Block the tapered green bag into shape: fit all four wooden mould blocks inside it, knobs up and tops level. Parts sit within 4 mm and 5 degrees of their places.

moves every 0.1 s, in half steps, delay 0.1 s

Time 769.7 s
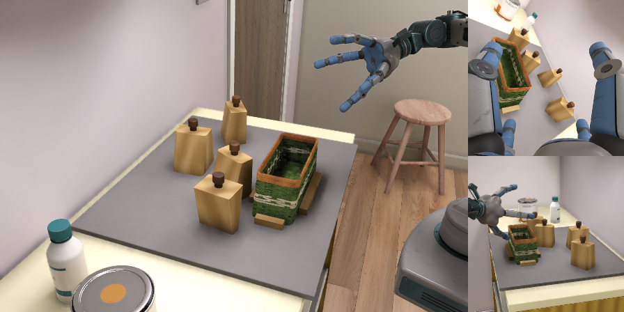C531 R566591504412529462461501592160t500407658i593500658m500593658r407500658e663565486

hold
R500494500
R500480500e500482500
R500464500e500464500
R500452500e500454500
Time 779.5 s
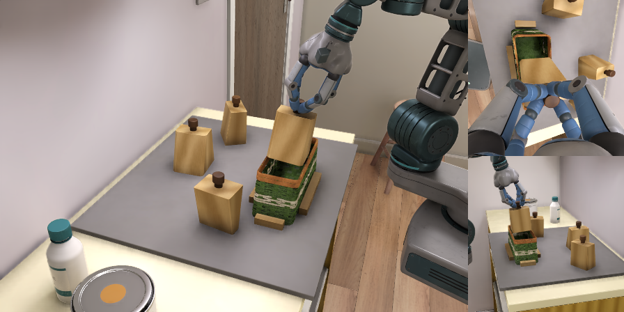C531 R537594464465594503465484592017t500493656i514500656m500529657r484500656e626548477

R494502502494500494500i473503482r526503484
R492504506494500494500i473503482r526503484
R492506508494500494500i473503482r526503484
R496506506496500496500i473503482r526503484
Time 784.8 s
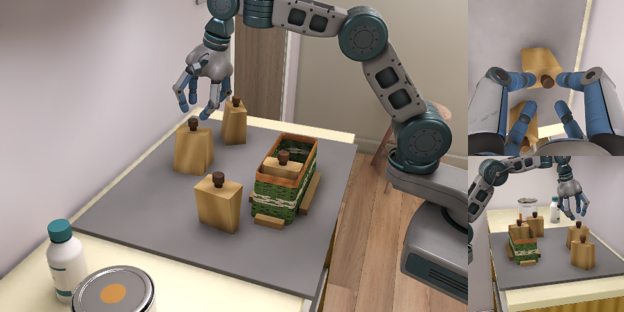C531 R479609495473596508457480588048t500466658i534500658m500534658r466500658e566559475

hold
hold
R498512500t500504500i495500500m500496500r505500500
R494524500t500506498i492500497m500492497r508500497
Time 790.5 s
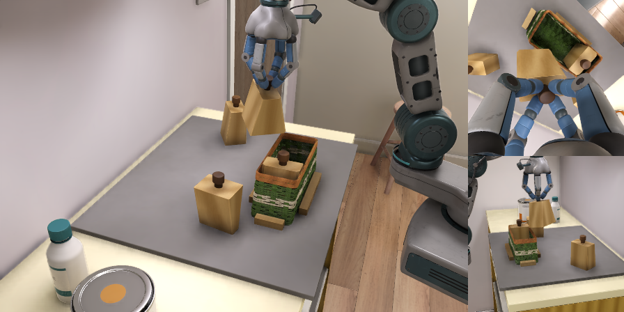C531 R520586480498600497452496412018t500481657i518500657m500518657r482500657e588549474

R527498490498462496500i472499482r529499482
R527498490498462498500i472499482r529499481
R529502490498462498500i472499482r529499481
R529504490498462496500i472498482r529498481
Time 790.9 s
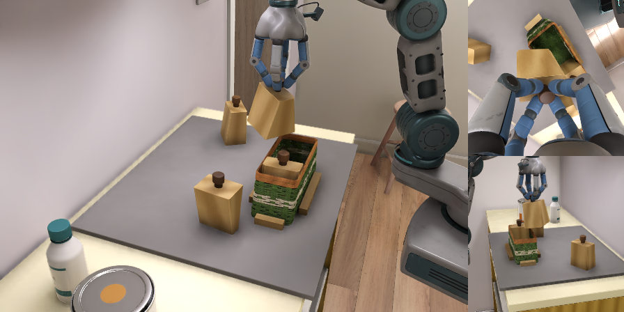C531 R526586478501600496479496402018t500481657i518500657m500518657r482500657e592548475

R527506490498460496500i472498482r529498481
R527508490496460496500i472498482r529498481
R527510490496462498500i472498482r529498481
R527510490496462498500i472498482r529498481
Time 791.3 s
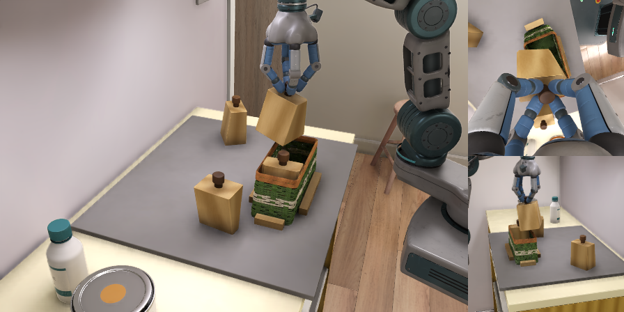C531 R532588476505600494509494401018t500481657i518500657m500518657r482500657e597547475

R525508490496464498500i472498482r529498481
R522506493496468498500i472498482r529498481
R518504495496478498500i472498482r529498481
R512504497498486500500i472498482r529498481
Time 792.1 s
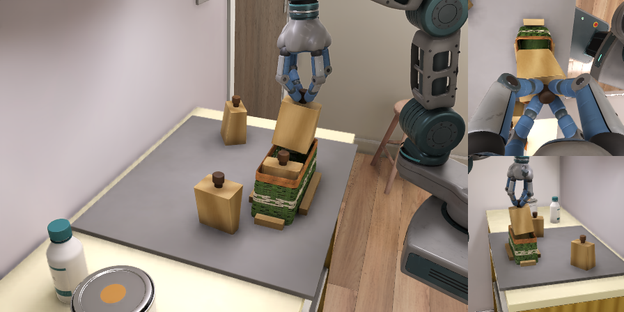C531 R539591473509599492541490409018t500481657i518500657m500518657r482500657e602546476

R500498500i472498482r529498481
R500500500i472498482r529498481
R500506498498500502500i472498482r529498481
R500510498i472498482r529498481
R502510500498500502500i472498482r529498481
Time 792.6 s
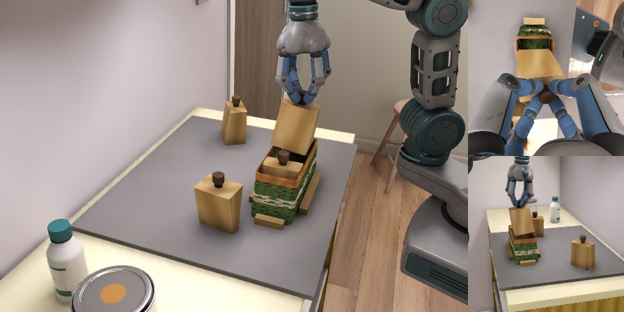C531 R539592473508599492540489409018t500481657i518500657m500518657r482500657e602546476

R500508502i472498482r529498481
R500508502500502500500i472498482r529498481
R500506498500502496500i472498482r529498481
R500506496500500494500i472498482r529498481
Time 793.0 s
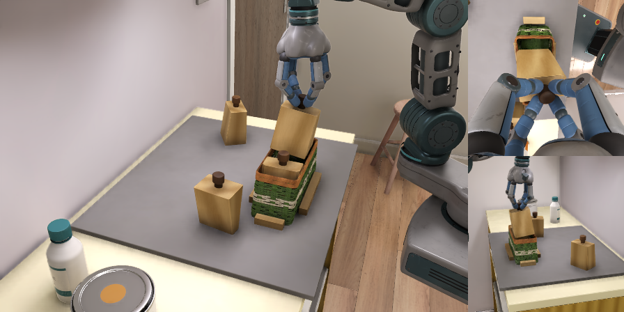C531 R539594473508599491540489409018t500481657i518500657m500518657r482500657e603546476

R496504498500500494500i472498482r529498481
R492504500500500492500i472498482r529498481
R488504503500500492500i472497482r529498481
R490506501500500492500i472497482r529497481
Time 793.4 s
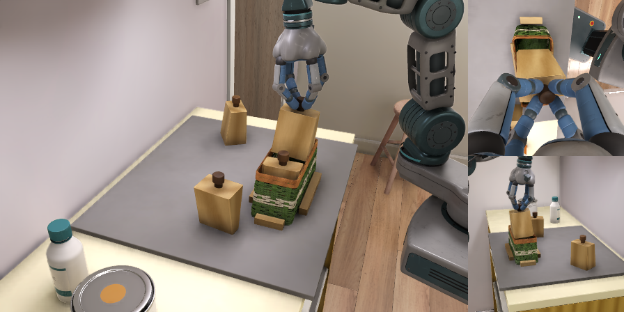C531 R538595473513599490539486409018t500481657i518500657m500518657r482500657e599547475

R492506500500500494500i472497482r529497481
R494508500500500496500i472497482r529497481
R494508500500500496500i472497482r529497481
R494508500500500496500i472497482r529497481
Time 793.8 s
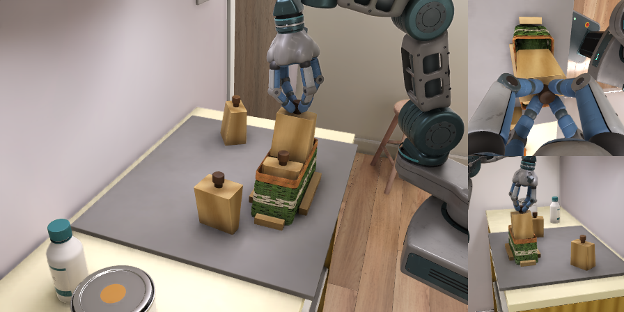C531 R536597473518598490539484409018t500481657i518500657m500518657r482500657e595548475

R494508500500500496500i472497482r529497481
R496506500500500496500i472497482r529497481
Ri472497482r529497481
Ri472497483r529497482
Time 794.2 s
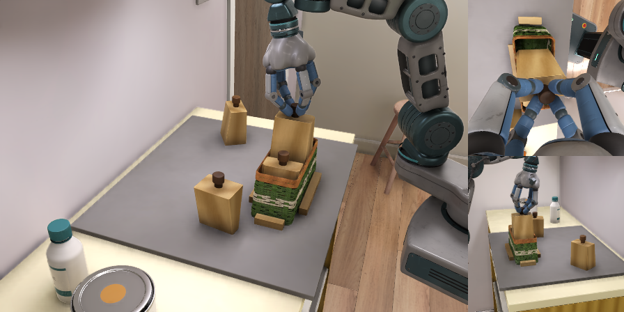C531 R535599473521597490538482409018t500481657i518500657m500518657r482500657e592549475

Ri472497483r529497482
Ri472497482r529497481
R500500502i472497482r529497481
R502506504i472497482r529497481
R503516510500500498500i472497482r529497481
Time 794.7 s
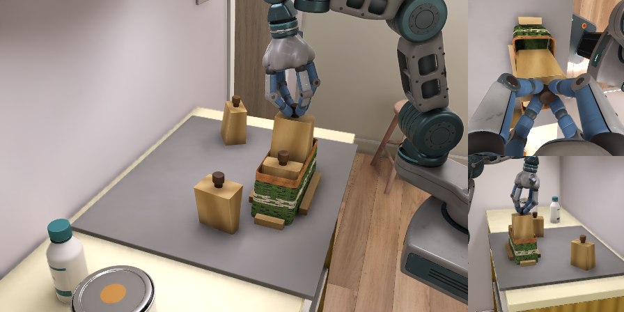C531 R535600473521597490538483409018t500481657i518500657m500518657r482500657e592549475

R505530518i472497482r529497481
R510544527500500498500i472497482r529497481
R514548535i472497482r529497481
R516550539i472497482r529497481
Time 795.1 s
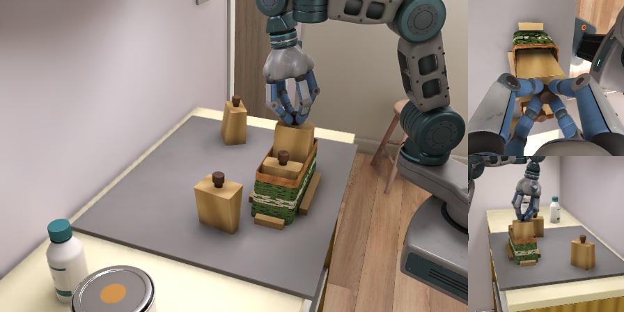C531 R537607478522597490538482409018t500481657i518500657m500518657r482500657e592549476

R514546537i472497482r529497481
R514540533i472497482r529497481e499526520
R512526525i472497482r529497481
R511518521t500515493i478497488m500478487r523497487
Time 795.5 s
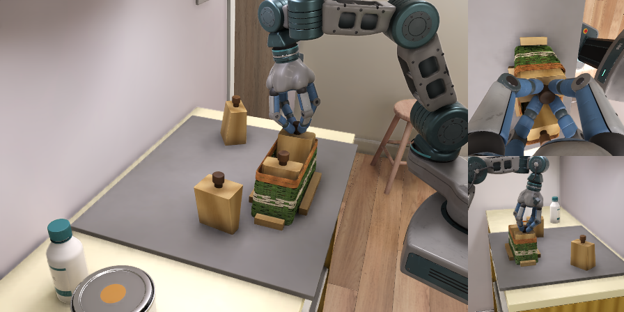C531 R540617485522597489538482409018t500481657i518500657m500518657r481500657e591553480

R505512516t500505497i492499496m500492496r508499496
R503510510t500499500i501500500m500501500r499500500
Rt500497500i503500500m500503500r497500500
Rt500495500i505500500m500504500r496500500
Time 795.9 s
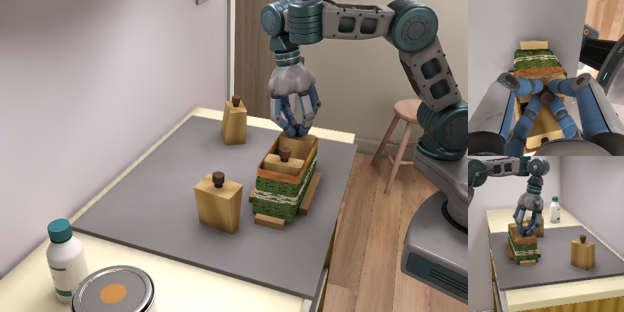C531 R540618486522597489538482409021t500480657i519500657m500521657r479500657e591556481

R502502508t500491500i509500500m500508499r493500499
Rm500507499r494500499
Ri506500501m500506499r495500499
Rm500502500r498500500
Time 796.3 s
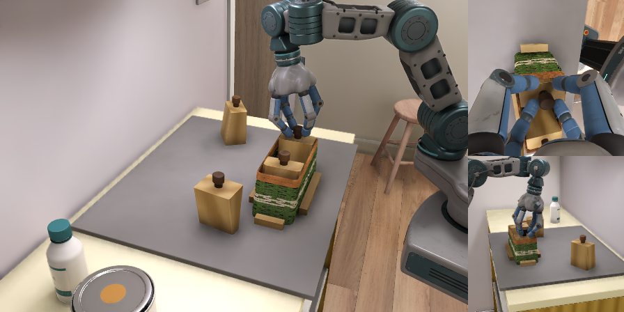C531 R541619488522597490538482409039t500472657i527500657m500530657r470500657e591556481

R498500498m500499500r501500500
hold
hold
R500498498
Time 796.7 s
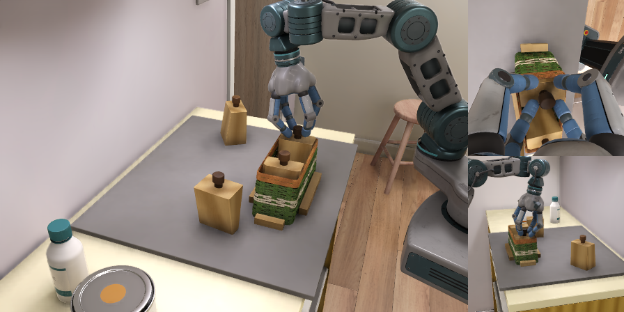C531 R540619487522597490538482409040t500471657i529500658m500530657r470500657e591556481

hold
R500500500
hold
R500494502t500495501i505500500m500504501r495500501e506500504
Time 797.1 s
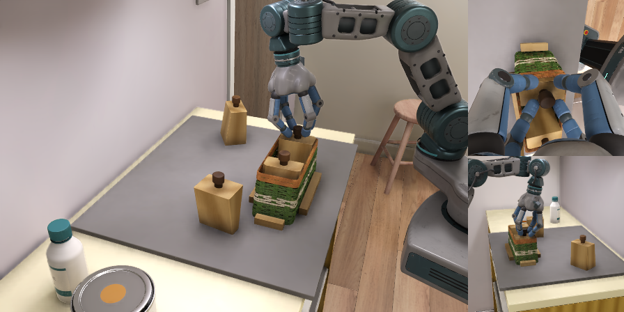C531 R540619487522597490538482409040t500471657i529500658m500530657r471500657e591556481

R498482504e510492505
R493470510502504502500m500504500r496500500
R483462519506512504500
R474464530508518506500
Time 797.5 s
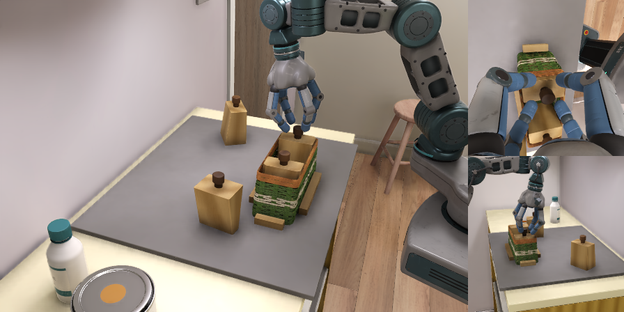C531 R539614489521597490536483408048t500466658i534500658m500533658r466500658e593553482

R468474540513526509500
R465482548515532511500
R461488548515532511500
R459492551513532513500
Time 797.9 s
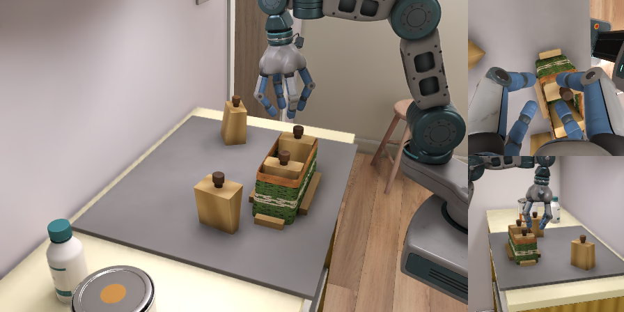C531 R532609497514599496518494402049t500466658i534500658m500534657r466500657e593550483

R459496557513534515500
R459500557513536515500
R459502553511536515500
R457502553509536516500
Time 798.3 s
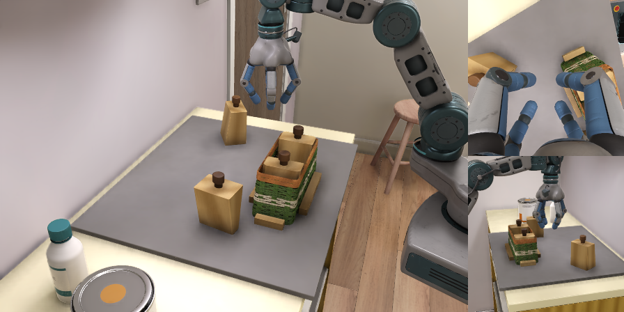C531 R523608509504600504493504400049t500466658i534500658m500534657r466500657e589557493

R457500553509536517500
R457500555509534517500
R457502555509534517500
R459502553507534518500
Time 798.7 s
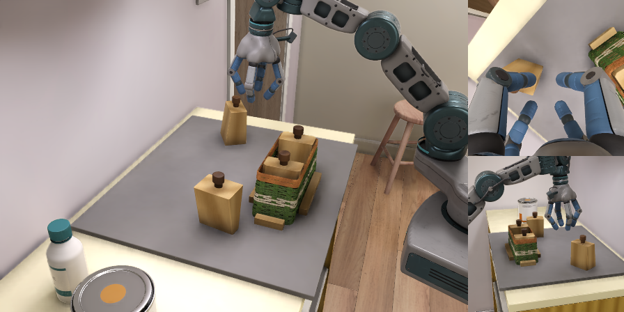C531 R514608521494599511467508406049t500466658i534500658m500534657r466500657e583566500

R461502546507530518500
R468500540505524516500
R478500527503518512500
R487500517502510508500
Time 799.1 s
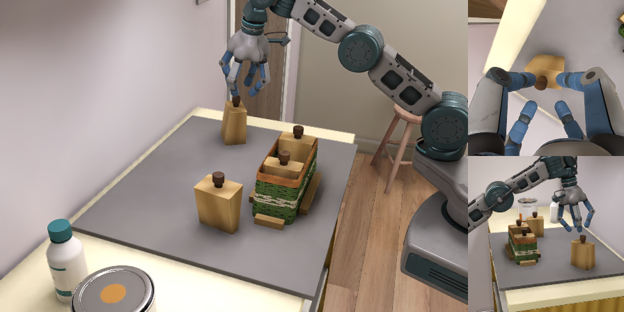C531 R506609531486598517447507415049t500466658i534500658m500534657r466500657e576575505

R494498506502504504500
hold
hold
hold
R498512502t500502500i498500500m500499500r501500500
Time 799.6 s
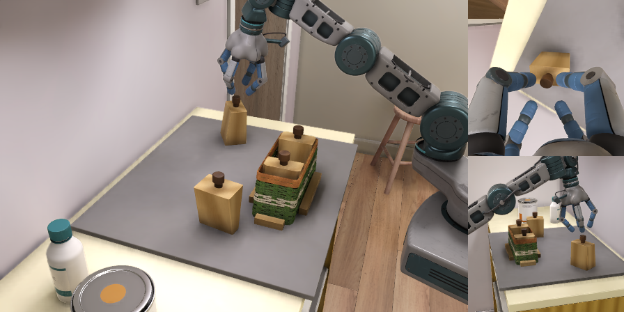C531 R505609532484597518444506417049t500466658i534500658m500534657r466500657e575577506

R496526504t500507497i490500496m500491497r509500497
R494540508t500504500i496500500m500496500r504500500
R494546508t500505498i494500498m500494498r506500498
R494538506t500509497i487500495m500487495r513500495
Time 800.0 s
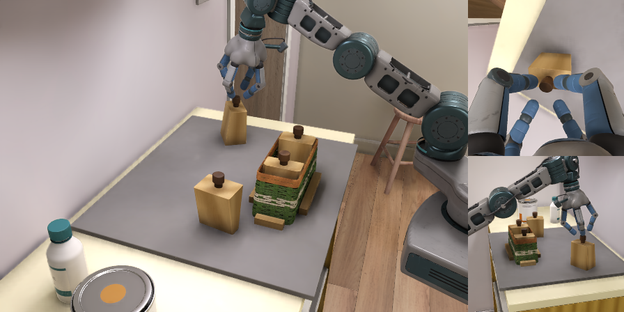C531 R504614533484597518444506417039t500471656i528500656m500529656r471500656e574581507

R496526504t500503501i498500501m500498501r502500501e494514508
R498512502i500500502
Rt500500502i503500503m500503503r497500503
R500500500t500504501i499500502m500499502r501500502
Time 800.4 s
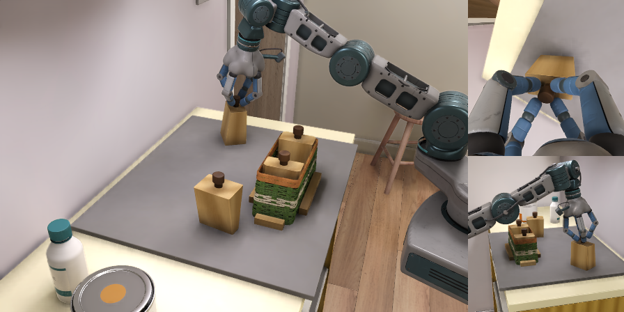C531 R503620534484597518444506417030t500475657i524500656m500524656r476500656e573585509

Rt500505500i497500501m500497501r503500501
Rt500505500i496500500m500496500r504500500
Rt500506500i495500500m500495500r505500500
Rt500505500i499500500m500495500r505500500
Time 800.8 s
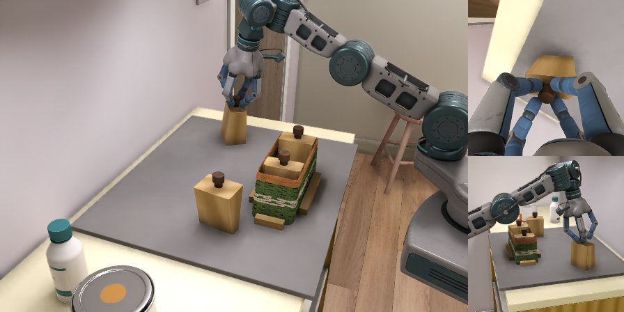C531 R503620534484597518444506417024t500480658i522500658m500523658r477500658e573585509

Rt500500499m500499500r505500500
Rt500504498i495500498m500495498r504500498
Rt500512494i482500492m500484492r515500492
Rt500520490i472500484m500473485r525500485
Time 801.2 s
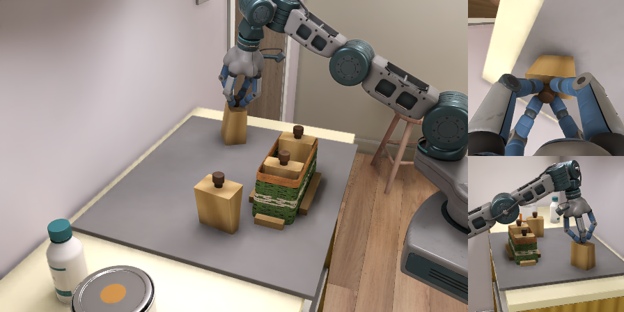C531 R503620534484597518444506417020t500482658i521500658m500521658r481500658e573585509

R498494498t500522487i468500480m500469480r529500481
R500486498500502500500i469500481m500470481
R500470498500506500500t500521488m500470481r528500482
R502454498498510500500
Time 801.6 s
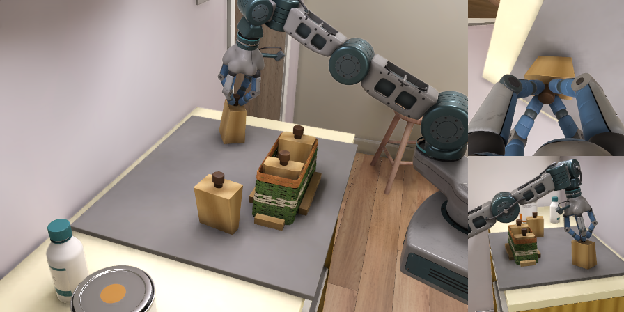C531 R503618534484597518443506418017t500483657i519500657m500519657r482500657e573584508

R501444488498514502500
R503446476496520502500
R502454464494528502500
R501464454494534502500
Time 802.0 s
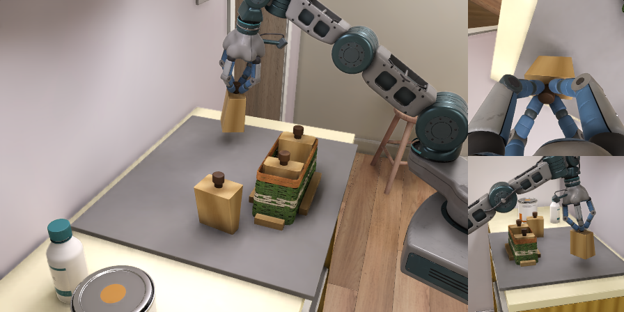C531 R503607530486597517434503425017t500483657i519500657m500519657r482500657e573576505

R503470450494536502500
R503472448494536502500
R503472448494538502500
R503472446494538502500
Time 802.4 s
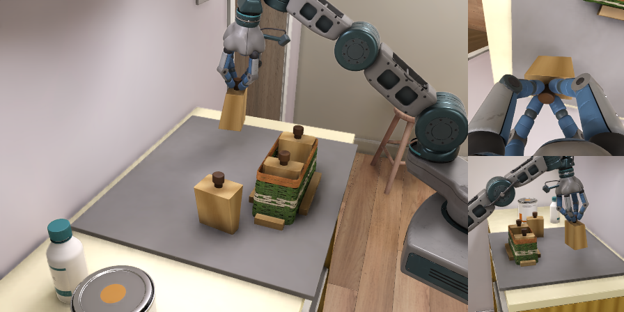C531 R504601520488598517416499446017t500483657i519500657m500519657r482500657e572572499

R503474446494536500500e494480468
R503472446494536500500e496468464
R503472448494538502500e498466466
R503472448494538502500e498472466
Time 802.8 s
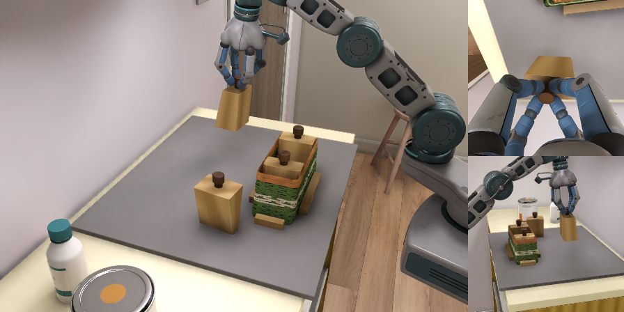C531 R504596508492598515404496471017t500483657i519500657m500519657r482500657e571568492

R505472448496538500500e498470462
R503474446496536500500e496470460
R503474446496536500500e496476460
R507474449496538500500e498480462
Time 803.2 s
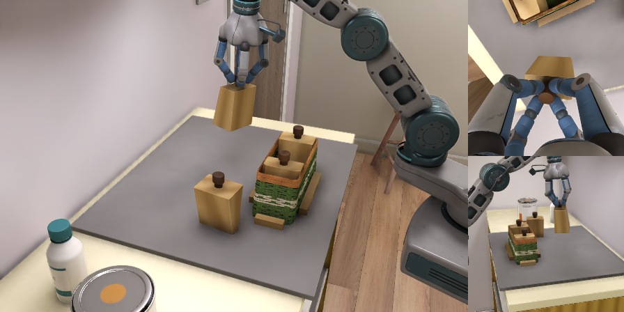C531 R505590497495599514400495498017t500483657i519500657m500519657r482500657e570561484

R513478453496538500500e506480466
R521484457496538502500e517482477
R532490464498538502500e529482486
R542494469498538500500e540480494
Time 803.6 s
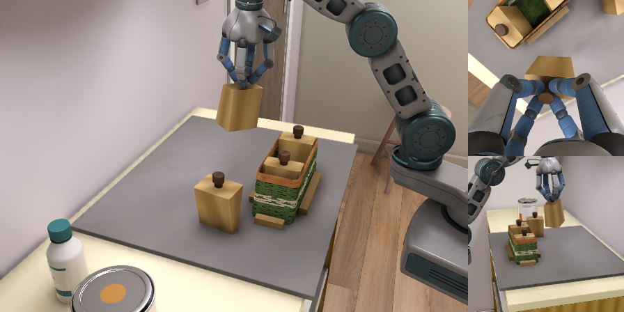C531 R508587487497599512404494527017t500483657i519500657m500519657r482500657e571557477

R544496469496538500500
R546496469496536500500
R546498471498538500500t500520489m501469481
R546500471498538498500
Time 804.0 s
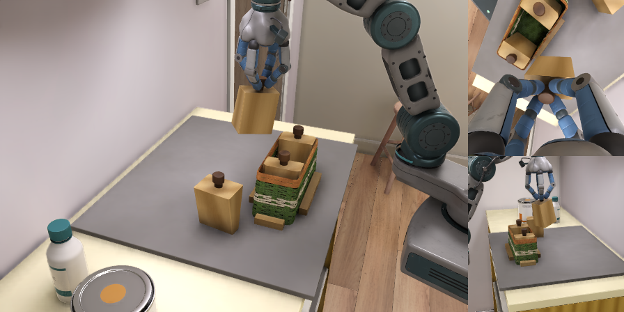C531 R517586480500599511415494552017t500483657i519500657m500519657r482500657e580553476

R544502469498538498500
R542504467498538500500
R540508468498538500500
R538512468500538500500
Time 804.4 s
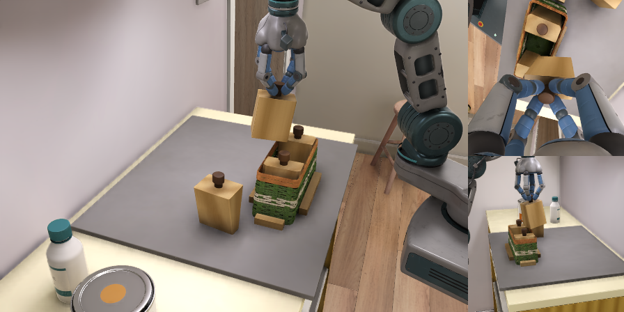C531 R527587474503599510433495574017t500483657i519500657m500519657r482500657e589549475

R534514468500536498500m501469481
R530512468500532498500m501469481
R527510474500526498500i469500480m501469480
R519506483498520500500
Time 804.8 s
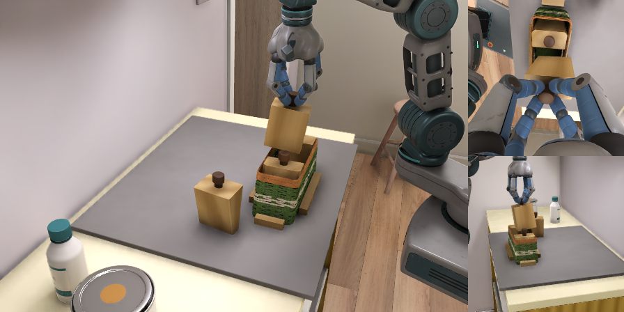C531 R534590467507599509454495588017t500483657i519500657m500519657r482500657e596547474

R510502491498512500500m501469480
Rm501469480
Rm501469480
Rm501469480
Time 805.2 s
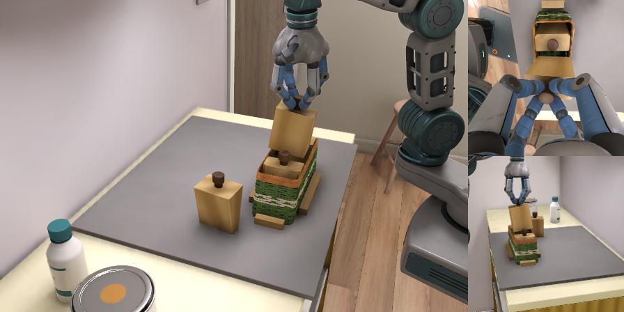C531 R536591465507599508461496592017t500483657i519500657m500519657r482500657e598547474

Rm501469480
Rm501469480
Rm501469480
R502498500m501469480
R502498502m501469480
Rm502469480
Ri469499480m502469480
Ri469499480m502469480
Ri469499480m502469480
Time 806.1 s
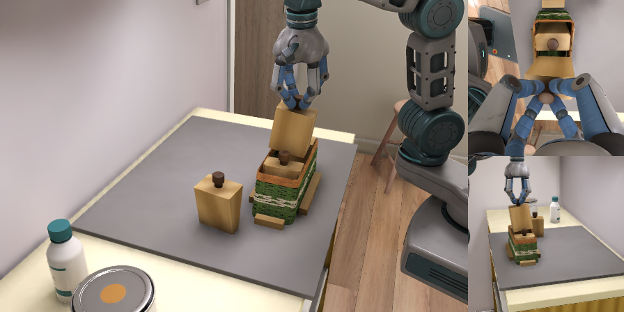C531 R536591465507599508460496592017t500483657i519500657m500519657r482500657e598547474

R502500500i469499480m502469480
R502504500502500502500i469499480m502469480
R504506498i469499480m502469480r527499483
R506508498502500502500i469499480m502469480r527499483
R504508498i469499480m502469480r527499483
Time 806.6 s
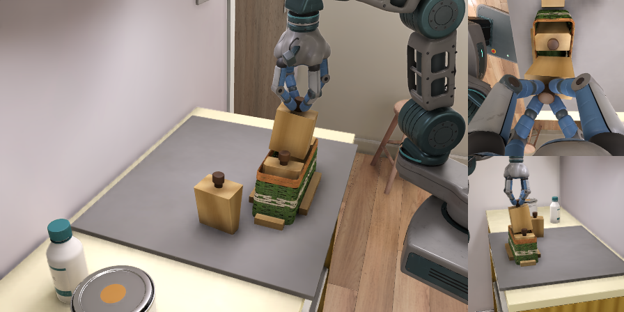C531 R536592465507599509460495592017t500483657i519500657m500519657r482500657e599547474

R500510500i469499480m502469480r528499483
R500508500500498498500i469499480m502469480r527499483
R502506500498498496500i469499480m502469480r527499483
R500504500498500494500i469499480m502469480r527499483
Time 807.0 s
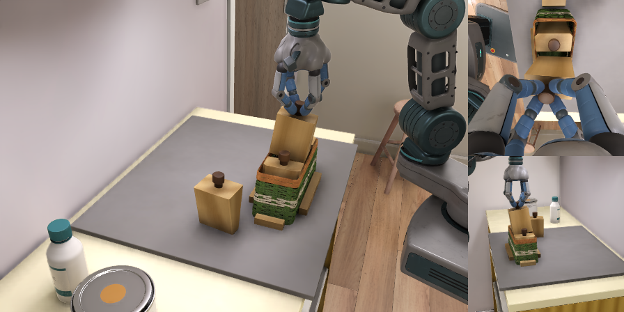C531 R537595465507599509460495591017t500483657i519500657m500519657r482500657e599547475

R494504502498500494500m502469480r527499483
R490504505498500492500m502469480r528499483
R490504505498500492500i469499480m502469480r527499483
R492506502498500494500i469499480m502469480r527499483
